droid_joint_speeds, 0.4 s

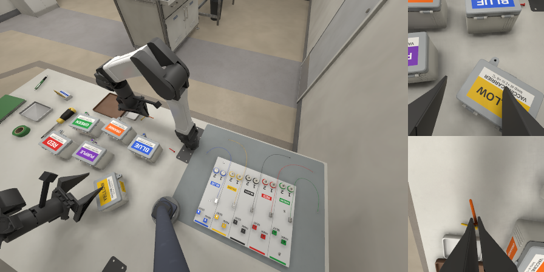R joints 2 3 112 61 91 -19, 313 -307 73, 6 -1 -100, -36 93 -4, 6. L joints 26 -5 132 32 50 111, 270 37 108, -4 -70 -71, -98 18 -12, 75. Camera -130 -58 627, 22 -43 -88, -89 -46 0

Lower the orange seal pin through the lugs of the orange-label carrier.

[-0.01, -0.29, 0.12, -0.48, -0.28, 0.11, 1.00, 0.00, 0.00, 0.00, 0.00, 0.00, 0.00, 0.00]
